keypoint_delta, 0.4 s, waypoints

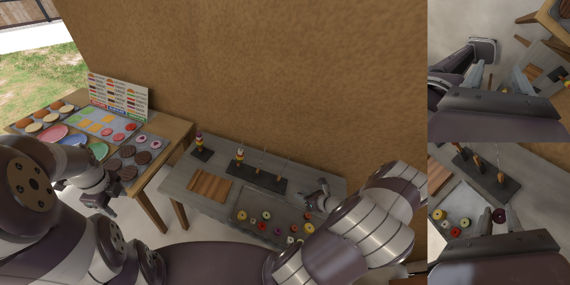R 410 761 372, -28 72 63, 91 -1 42, 31. L -308 526 227, 0 100 0, 10 0 99, 60. Base. Camera 908, 0 73 68, 100 0 0

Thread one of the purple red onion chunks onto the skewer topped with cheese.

R425454557504497504495497501 L499500500501500500501500500 B500500500
